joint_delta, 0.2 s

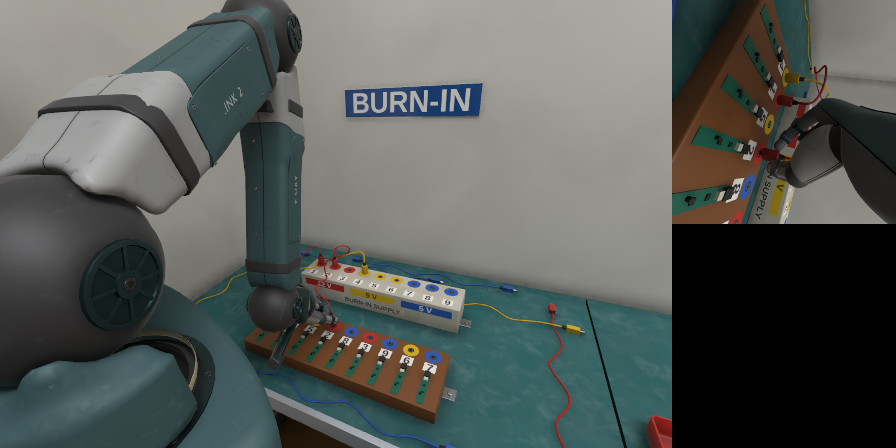R joints -29 58 139 -72 -63, 436 186 58, 70 -22 -68, 26 96 -4, 6, tips 15 33 123, 19 63 126, 7 45 63. Torso joints 734. Base. Camera 62 -236 508, 64 66 -39, 70 -71 -6

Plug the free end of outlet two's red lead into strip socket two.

R500495507482518501t500499501i497501500m500499505 B500500500
